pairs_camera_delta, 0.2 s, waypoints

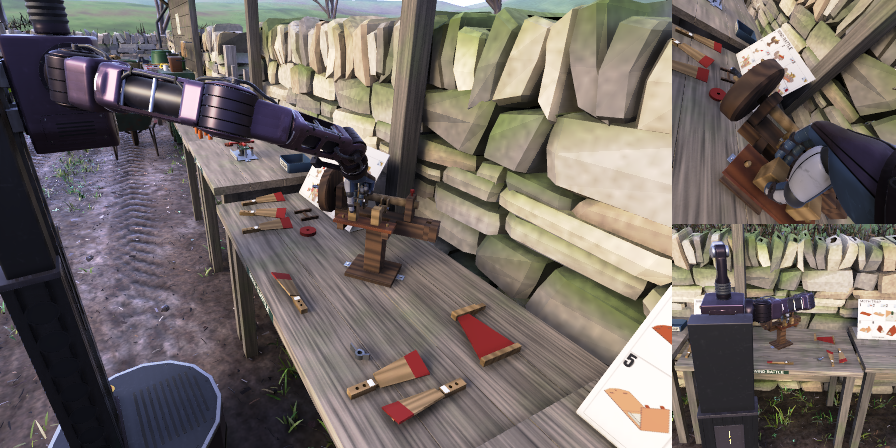R 48 -49 953, 0 89 45, 36 -42 83, 27, tips 13 17 104, 20 57 105, 5 57 106, -8 35 47, -18 35 43. Base. Camera 617, 3 -90 -44

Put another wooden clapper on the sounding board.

position x=+0 y=+0 z=+0 grip=+11 thumb thumb_x=+0 thumb_y=-3 thumb_z=+0 index index_x=+0 index_y=+6 index_z=+0 middle middle_x=+0 middle_y=+8 middle_z=+0 ring ring_x=+0 ring_y=-1 ring_z=+5 little little_x=+0 little_y=+0 little_z=+3 | base forward=+0 left=+0 turn_left=+0.0
